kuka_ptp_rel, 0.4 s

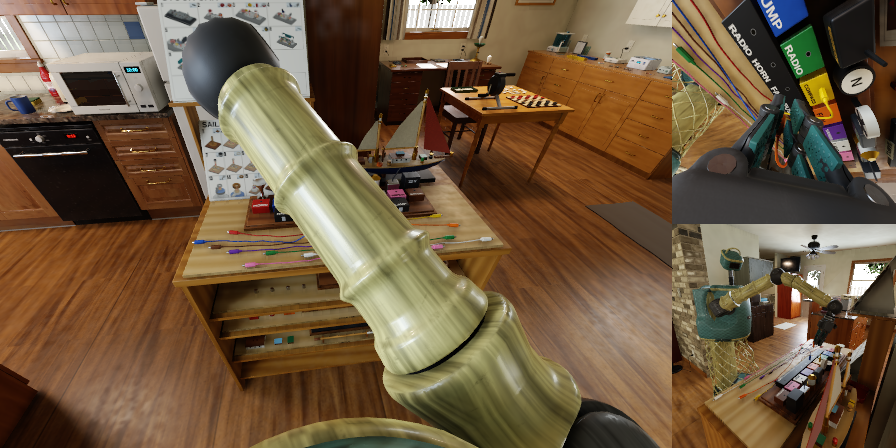R joints 121 -13 -35 69 24 -80 134, 855 -345 159, -32 -13 -94, 39 -92 0, 11. Torso joints 621. Base. Head -29 39. Camera 124 -42 620, 67 -38 -64, -49 -87 0

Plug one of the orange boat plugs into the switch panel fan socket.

PTP_REL {A1 -2.66, A2 0.58, A3 0.71, A4 -0.59, A5 0.80, A6 2.41, A7 0.47}
GRIP(0.0)
